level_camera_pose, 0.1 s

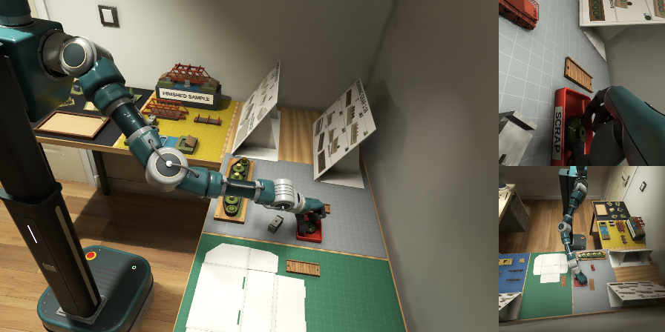R 272 812 705, 37 90 -23, 62 -5 78, 19, tips 17 22 106, 17 68 107, 7 43 74, -10 42 64, -22 40 58. Base. Camera 826, 5 63 77, 100 -9 0
R568703426537590477562495578019t500500500i500500500m500500500r500500500l500500500 B500500500

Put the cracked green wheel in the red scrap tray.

R568702426537590477562495578018t501502501r500498503l501500501
